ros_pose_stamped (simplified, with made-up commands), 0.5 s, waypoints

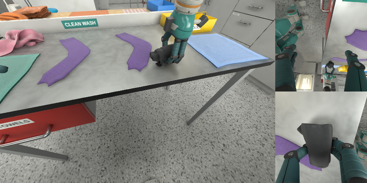R 481 -218 836, 18 -1 -98, -98 -5 -18, 19, tips 0 -22 145, 12 14 146, -12 14 146. L 363 240 902, 0 -58 -81, 100 0 0, 126, tips 0 75 145, 12 -74 147, -12 -74 147. Base. Head -15 50. Camera 183 -20 1032, 62 -17 -77, -26 -97 0
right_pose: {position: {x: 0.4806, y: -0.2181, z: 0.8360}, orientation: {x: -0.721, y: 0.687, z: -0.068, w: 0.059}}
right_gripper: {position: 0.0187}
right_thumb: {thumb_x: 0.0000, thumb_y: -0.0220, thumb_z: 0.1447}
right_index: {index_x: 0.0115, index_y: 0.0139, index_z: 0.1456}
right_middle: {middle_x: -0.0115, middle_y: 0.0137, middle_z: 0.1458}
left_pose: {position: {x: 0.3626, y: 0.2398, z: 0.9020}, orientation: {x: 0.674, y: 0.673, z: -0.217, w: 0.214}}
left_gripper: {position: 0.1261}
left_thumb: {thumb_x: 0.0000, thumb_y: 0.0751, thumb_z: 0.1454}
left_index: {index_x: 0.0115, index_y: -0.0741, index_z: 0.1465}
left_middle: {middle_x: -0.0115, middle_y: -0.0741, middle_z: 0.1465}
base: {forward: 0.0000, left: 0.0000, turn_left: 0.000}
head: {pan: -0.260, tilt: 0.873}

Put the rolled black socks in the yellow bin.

right_pose: {position: {x: 0.4903, y: -0.2207, z: 0.8960}, orientation: {x: -0.721, y: 0.687, z: -0.068, w: 0.060}}
right_gripper: {position: 0.0033}
right_thumb: {thumb_x: 0.0000, thumb_y: -0.0156, thumb_z: 0.1428}
right_index: {index_x: 0.0115, index_y: 0.0094, index_z: 0.1440}
right_middle: {middle_x: -0.0115, middle_y: 0.0093, middle_z: 0.1439}
left_pose: {position: {x: 0.3621, y: 0.2392, z: 0.9029}, orientation: {x: 0.675, y: 0.672, z: -0.216, w: 0.215}}
base: {forward: -0.0002, left: 0.0002, turn_left: 0.000}
head: {pan: -0.260, tilt: 0.871}
